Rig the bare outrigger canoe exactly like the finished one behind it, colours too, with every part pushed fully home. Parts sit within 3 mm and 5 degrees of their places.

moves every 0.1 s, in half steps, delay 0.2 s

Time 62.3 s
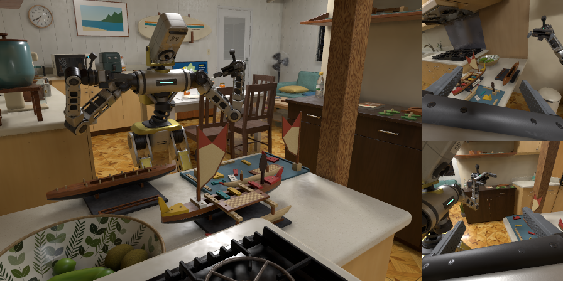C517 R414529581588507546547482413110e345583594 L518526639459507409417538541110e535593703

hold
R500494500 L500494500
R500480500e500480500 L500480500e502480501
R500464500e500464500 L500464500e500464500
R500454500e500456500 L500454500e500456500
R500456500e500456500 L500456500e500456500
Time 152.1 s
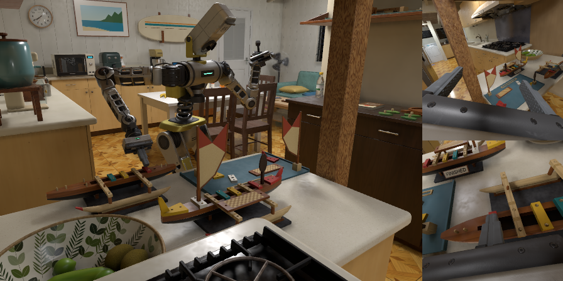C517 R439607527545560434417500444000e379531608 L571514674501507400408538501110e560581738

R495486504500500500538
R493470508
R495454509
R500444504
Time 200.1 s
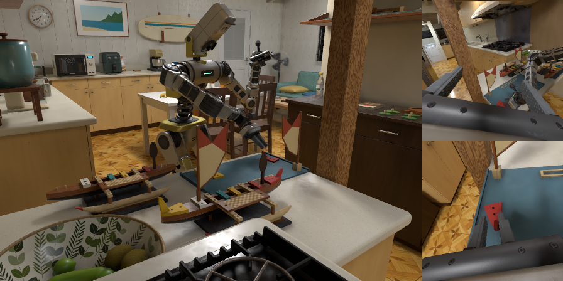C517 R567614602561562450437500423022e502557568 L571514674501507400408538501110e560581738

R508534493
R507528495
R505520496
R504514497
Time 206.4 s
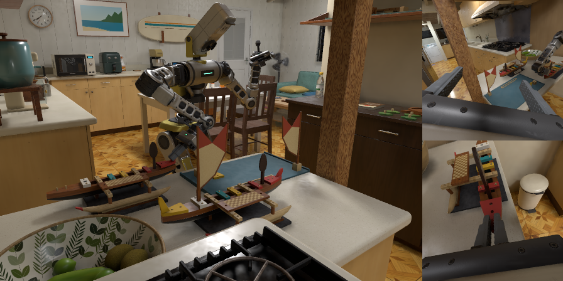C517 R460607543435561456444500583007e443530543 L571514674501507400408538501110e560581738

R502506501
hold
hold
R502506501501500498512
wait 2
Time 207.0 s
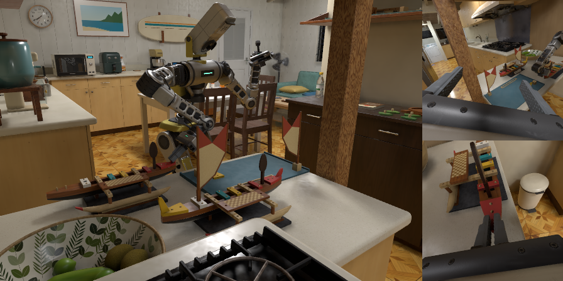C517 R460608543435561456444500583007e444531543 L571514674501506400408538501110e560581738

hold
R502494501
R505480503
R511466504
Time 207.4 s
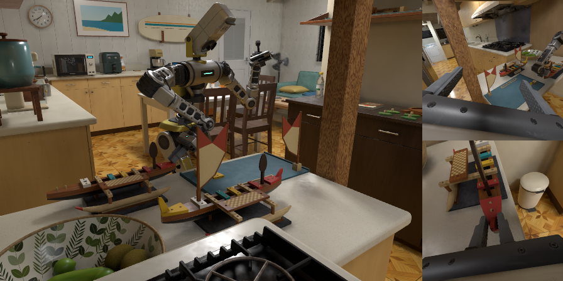C517 R461609543435562456444500583019e444531543 L571514674501507400408538501110e560581738

R517460502
R523464496500506500500
R526474489500518500500
R527486483501526498500
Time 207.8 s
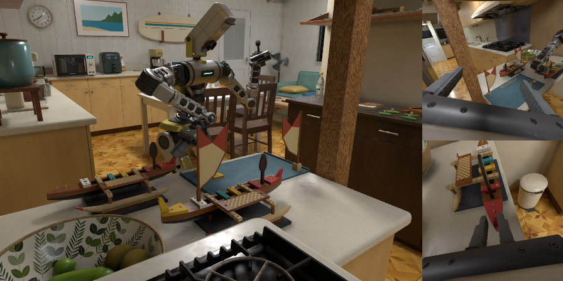C517 R463602543435562456444500583019e443529543 L571514674501507400408538501110e560581738

R528494481501532498500
R528498481501536498500
R530500482501538498500
R531502485502538496500
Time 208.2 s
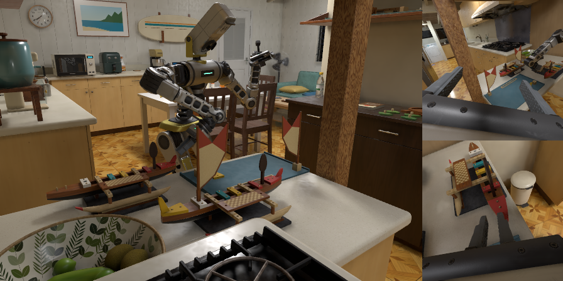C517 R469599540429563468460500591019e447528543 L571514674501507400408538501110e560581738

R529502489500538496500
R527504492499538497500
R531506494499536497500
R531508497499536497500
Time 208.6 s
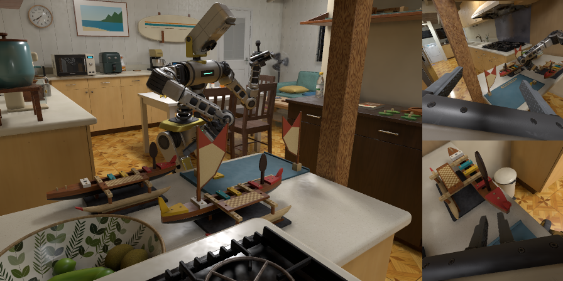C517 R475599537424565491488500599019e454529543 L571514674501507400408538501110e560581738

R531508501499538497500
R531508506499538497500
R532510508499538497500
R533512514499538497500e520508504
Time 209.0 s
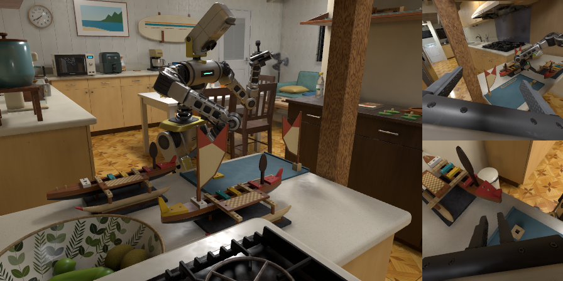C517 R483601537426566515520500598019e460531543 L571514674501507400408538501110e560581738

R532512517499538497500e516506504
R532510520499538497500e514508503
R530512524499538497500
R531512526497536496500
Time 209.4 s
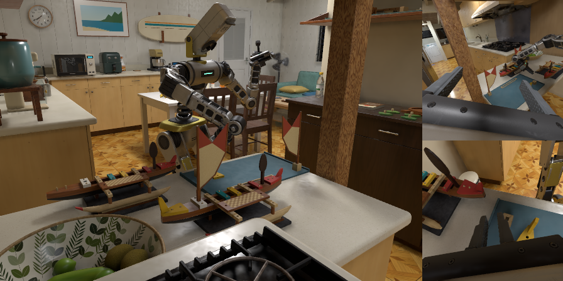C517 R490603540435568534547500588019e465534544 L571514674501507400408538501110e561581738

R530512528497538496500
R532514529498538499500
R531516531498538499500
R530518532498534499500
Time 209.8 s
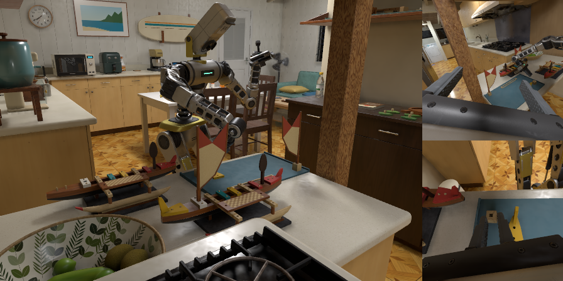C517 R497606545448569550570500572019e466536544 L571514674501507400408538501110e560581738

R525520530499530497500
R518524526499520497500
R512526520498512499500
R506522515
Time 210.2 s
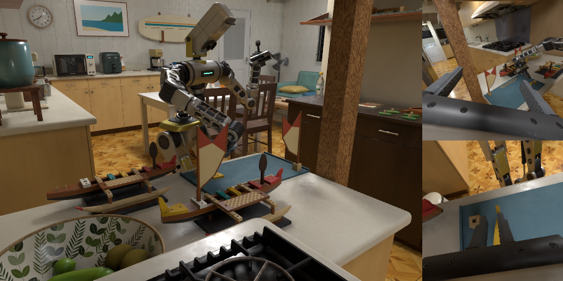C517 R503610552462570560585500553019e464539544 L571514674501507400408538501110e560581738

hold
hold
hold
hold
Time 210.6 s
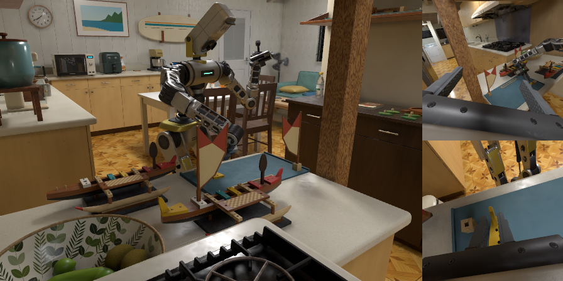C517 R504613554464571561586500550019e464541544 L571514674501507400408538501110e560581738

R497514501500500500503
R495530504
R493536508501500498500e508510502
R493534508
R496528507
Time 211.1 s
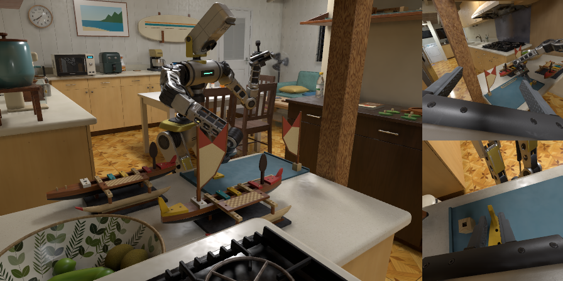C517 R503618555464571561586500550022e465542545 L571514674501507400408538501110e560581738

R496524507
R498514504
R499508502
hold
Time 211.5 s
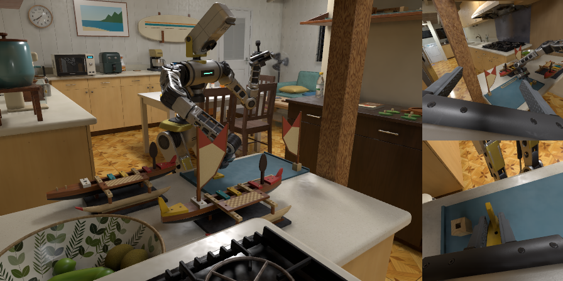C517 R502623556465571561586499550022e466544545 L571514674501507400408538501110e560581738

hold
R500500500
hold
R500500500500500500478
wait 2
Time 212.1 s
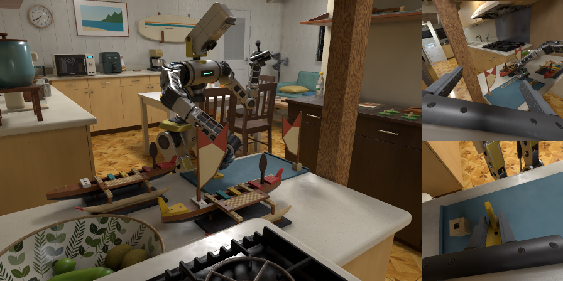C517 R502624557465571561586499550022e466545545 L571514674501507400408538501110e560581738

hold
R500498500
R500484500
R500466500
R496446495500498500500
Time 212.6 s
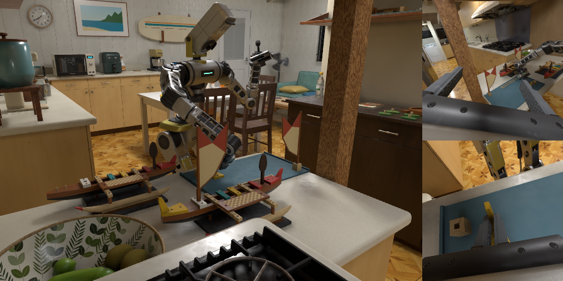C517 R502624557465571561586499550007e466545545 L571514674501507400408538501110e560581738

R489430487500494500500
R476422473500486500500
R460422457499480502500
R442434443502476501500e471464495
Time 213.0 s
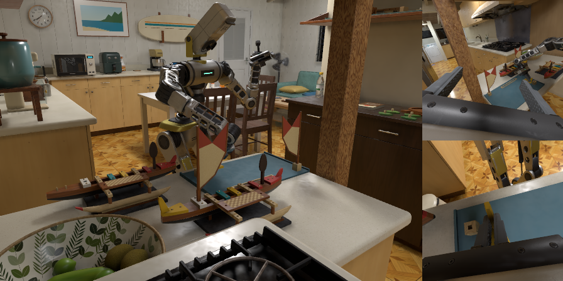C517 R500611555463571560585499553007e461539544 L571514674501507400408538501110e560581738

R430450432502474501500
R421464427499470502500
R417474427499468502500
R414482428500466500500
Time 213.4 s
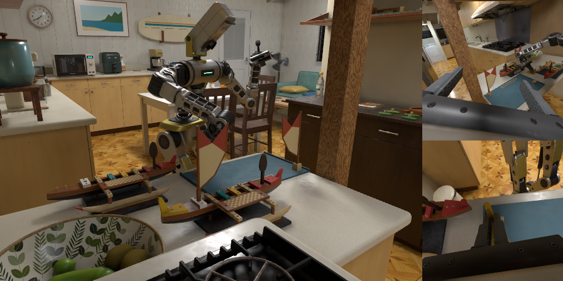C517 R487598542453571552574499567007e454532543 L571514674501507400408538501110e560581738

R411486429500466500500
R409490429499464502500
R407492433499462502500
R406494435499462502500e452490508 Le502500501
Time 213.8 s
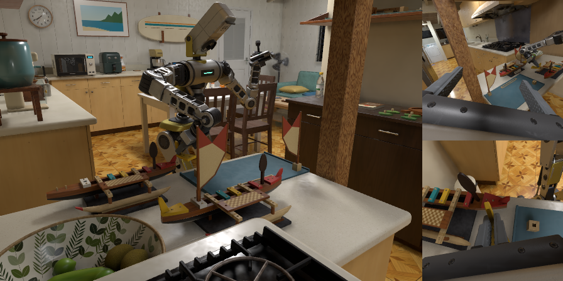C517 R468594526441571539555499584007e446530543 L571514674501507400408538501110e560581738

R407496437500462500500e449494511
R407498440500460500500e446500516
R406498442500460500500e439502519
R405498444500462500500e437504523
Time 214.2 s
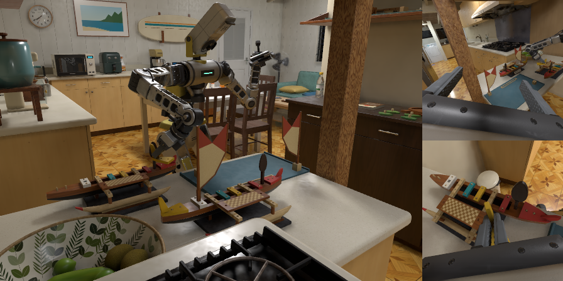C517 R450593514433571524533500594007e435529545 L571514674501507400408538501110e560581738

R405498445500462500500
R404500447499462502500
R403500449497462501500
R401502452498462499500
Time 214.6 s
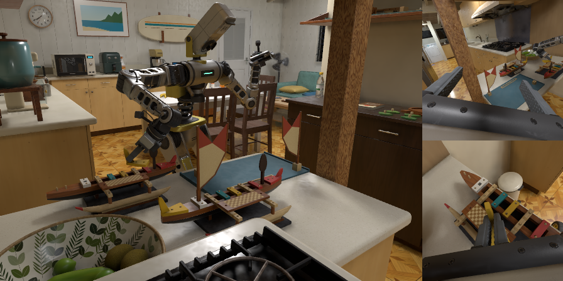C517 R427592500429571501501499600007e422530550 L571514674501507400408538501110e560581738

R399502456500464500500
R400502459500466500500e443516546
R398504462500468500500e448516545
R397506467500470500500e455516544
